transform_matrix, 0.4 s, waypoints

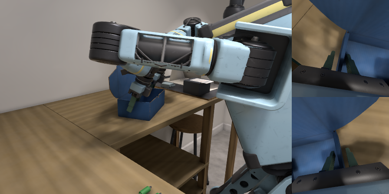R 469 -175 57, 37 -2 -93, 2 -100 3, 34. L 460 49 51, 38 5 -93, 4 -100 -4, 34. Base. Camera 92 812 359, 35 -89 -30, -93 -37 0
right matrix: 0.928 0.020 0.371 0.469 0.031 -0.999 -0.023 -0.175 0.371 0.032 -0.928 0.057; gripper: 0.034
left matrix: 0.926 0.036 0.375 0.460 0.020 -0.999 0.047 0.049 0.376 -0.036 -0.926 0.051; gripper: 0.034
base: 0.000 0.000 0.000

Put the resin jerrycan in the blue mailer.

right matrix: 0.959 0.025 0.284 0.440 0.032 -0.999 -0.020 -0.175 0.283 0.028 -0.959 0.188
left matrix: 0.956 0.031 0.293 0.435 0.017 -0.999 0.048 0.050 0.294 -0.041 -0.955 0.183
base: 0.000 0.000 0.001
